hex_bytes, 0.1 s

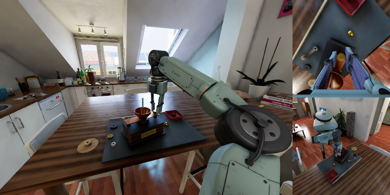R 52 223 466, -1 100 3, 81 2 -58, 24. Base. Head 13 19. Camera 353, 0 32 95, 100 0 0

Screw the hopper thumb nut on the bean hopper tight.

7FF8108017FA802ABDD81800800800800800
